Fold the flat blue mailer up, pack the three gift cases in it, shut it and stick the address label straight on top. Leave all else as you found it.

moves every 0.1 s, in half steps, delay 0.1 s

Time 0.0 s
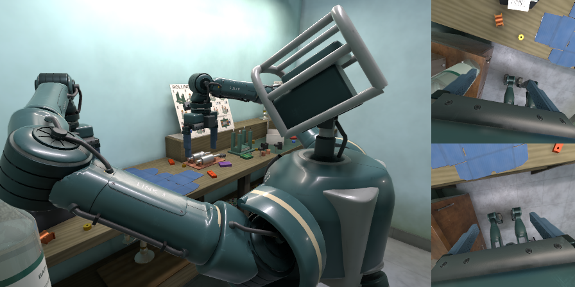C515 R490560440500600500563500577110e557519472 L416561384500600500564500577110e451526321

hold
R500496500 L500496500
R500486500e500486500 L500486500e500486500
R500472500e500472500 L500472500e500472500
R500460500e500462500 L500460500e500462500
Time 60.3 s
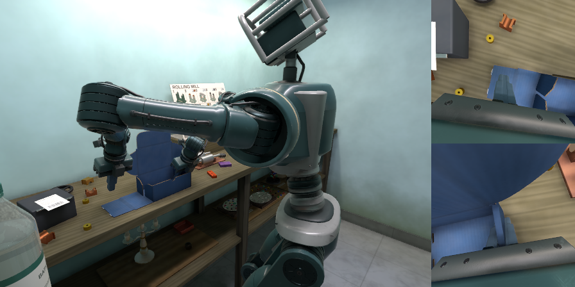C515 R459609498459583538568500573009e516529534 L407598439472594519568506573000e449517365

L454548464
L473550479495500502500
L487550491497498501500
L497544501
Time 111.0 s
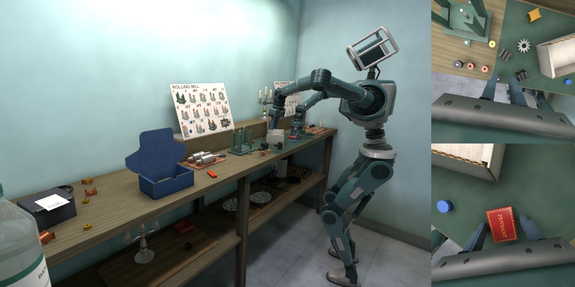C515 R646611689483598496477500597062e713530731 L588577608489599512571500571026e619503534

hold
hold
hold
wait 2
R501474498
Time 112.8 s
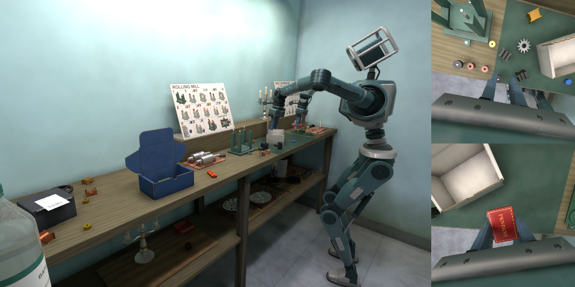C515 R643584670485598509551499586049e700515723 L588577608489599512571500571026e619503534

R496488461497544501500
R498494478498526499500
R501498494500508500500
hold
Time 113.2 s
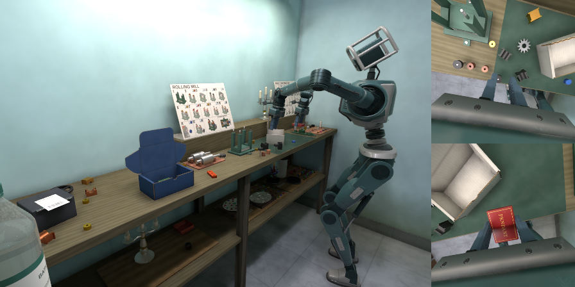C515 R643582663488599512572500570049e692513717 L588577608489599512571500571026e619503534

R500500500
hold
B500501500
B501502500
B501504500
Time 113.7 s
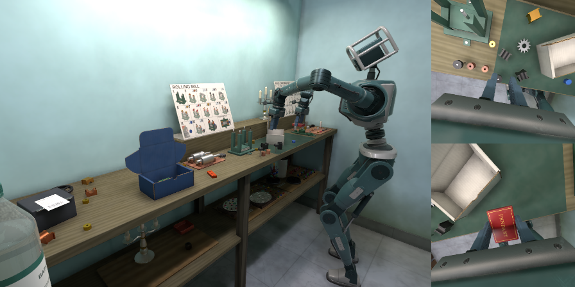C515 R643582663488598512571500570049e692513717 L588577608489599512571500571026e619503534

B502506500
B502507500
B503508500
B503510500
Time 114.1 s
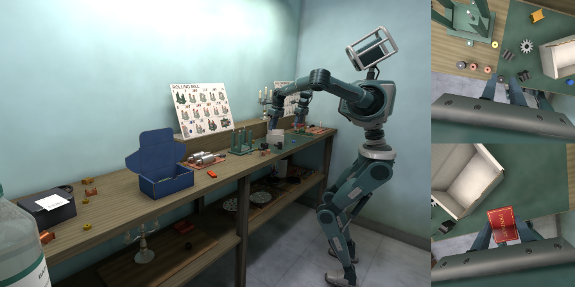C515 R641582661488598512571500570049e690513715 L586577606489599512571500571026e617503532

B503512500
B504513500
B505515500
B505516500
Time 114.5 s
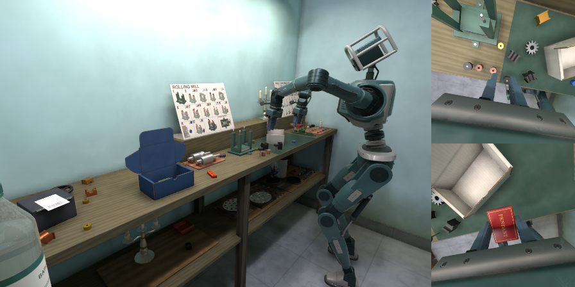C515 R637582657488598512571500570049e687513711 L582577602488599512571500571026e614503528

B505518499
B505519499
B506520500
B507521500
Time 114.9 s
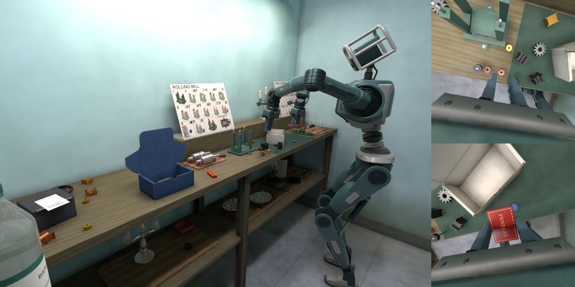C515 R631582650488598512571500570049e680513704 L576577595489599512571500571026e606503521

B507523500
B507525500
B507526500
B508527500
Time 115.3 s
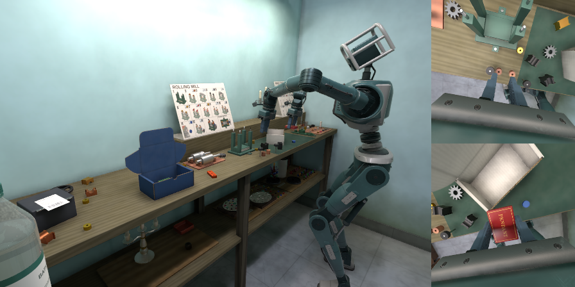C515 R624582643488598512571500570049e674513698 L569577588489599512571500571026e601503515

B509528500
B509529499
B509530499
B509531500
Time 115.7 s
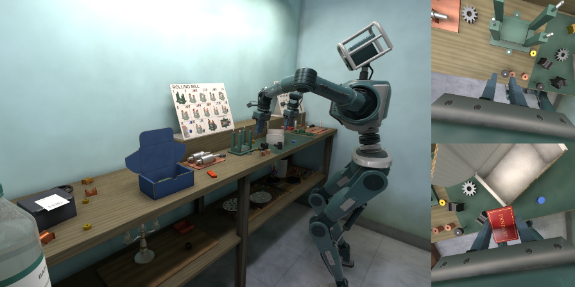C515 R614582633488598512572500570049e663513686 L559577578489599512571500570026e590503503

B510532500
B510533500
B510535500
R500500500 B510535500
